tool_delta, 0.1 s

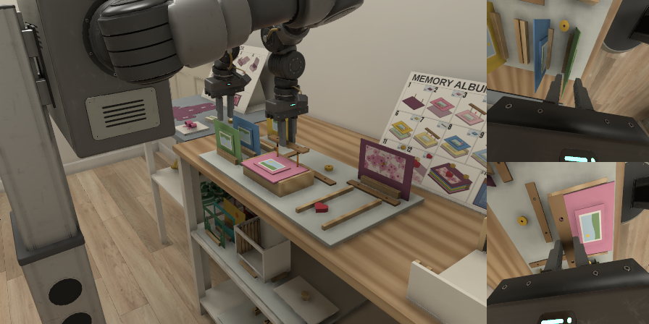R 101 391 992, 0 100 -1, -85 0 -53, 21. L -74 352 1134, -6 99 13, -84 2 -54, 24. Base. Camera 512, -2 41 91, 100 5 0

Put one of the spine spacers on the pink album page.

R499501504500500500479 L500500500 B500500500
